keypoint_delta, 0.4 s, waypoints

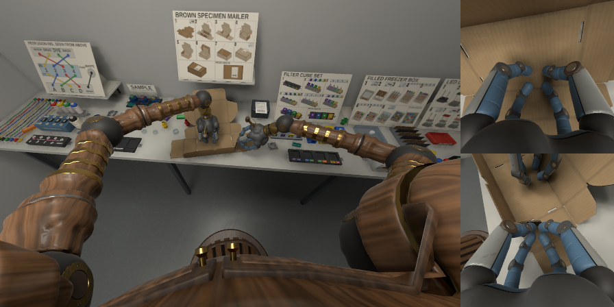R 66 705 569, -64 73 24, 73 49 48, 14, tips 0 -17 179, 17 0 179, 0 17 178, -17 0 179. L -126 742 622, 1 100 -2, -71 -1 -71, 37, tips 0 28 179, 28 0 179, 0 -28 178, -27 1 178. Base. Head -8 56. Camera 762, 0 83 56, 100 0 0

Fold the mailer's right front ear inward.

R460494527491495446485500465t500499500i501500500m500500500r500500500 L499515499491498488503502500t500500501i500500500m500492506r496498503 B500500500
